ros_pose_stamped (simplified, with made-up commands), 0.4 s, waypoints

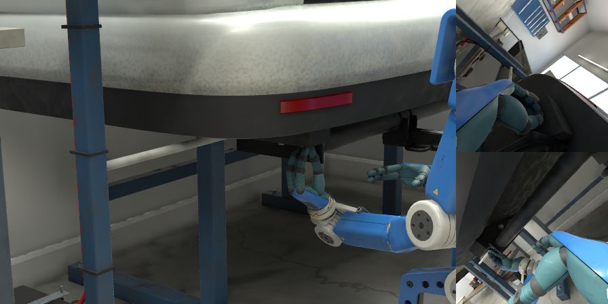R 346 46 98, 12 99 0, 99 -12 0, 96, tips 15 -12 123, 21 106 124, 4 106 125. L 452 245 184, 1 1 100, -20 -98 2, 6, tips 18 -35 123, 24 -58 125, 6 -55 123. Base. Camera -427 1580 547, 62 -75 -22, -78 -63 -2
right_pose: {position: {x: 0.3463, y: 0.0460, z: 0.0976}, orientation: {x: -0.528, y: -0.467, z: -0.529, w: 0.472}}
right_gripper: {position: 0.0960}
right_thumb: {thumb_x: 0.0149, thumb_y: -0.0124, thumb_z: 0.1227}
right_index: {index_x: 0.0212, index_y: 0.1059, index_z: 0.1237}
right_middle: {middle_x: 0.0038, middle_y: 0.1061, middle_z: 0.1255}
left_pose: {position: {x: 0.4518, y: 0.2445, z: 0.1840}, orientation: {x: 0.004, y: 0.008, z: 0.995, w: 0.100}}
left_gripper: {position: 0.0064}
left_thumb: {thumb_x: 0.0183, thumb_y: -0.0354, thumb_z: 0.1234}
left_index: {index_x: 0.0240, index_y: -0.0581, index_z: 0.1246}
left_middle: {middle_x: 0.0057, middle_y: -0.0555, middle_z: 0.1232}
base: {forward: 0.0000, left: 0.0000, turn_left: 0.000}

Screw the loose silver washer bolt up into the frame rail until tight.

right_pose: {position: {x: 0.3463, y: 0.0464, z: 0.0975}, orientation: {x: -0.529, y: -0.467, z: -0.529, w: 0.472}}
right_index: {index_x: 0.0212, index_y: 0.1063, index_z: 0.1248}
left_pose: {position: {x: 0.4519, y: 0.2454, z: 0.1842}, orientation: {x: -0.003, y: 0.005, z: 0.891, w: 0.453}}
left_gripper: {position: 0.0118}
left_thumb: {thumb_x: 0.0166, thumb_y: -0.0330, thumb_z: 0.1232}
left_index: {index_x: 0.0239, index_y: -0.0605, index_z: 0.1244}
left_middle: {middle_x: 0.0058, middle_y: -0.0585, middle_z: 0.1232}
base: {forward: 0.0000, left: 0.0001, turn_left: 0.000}
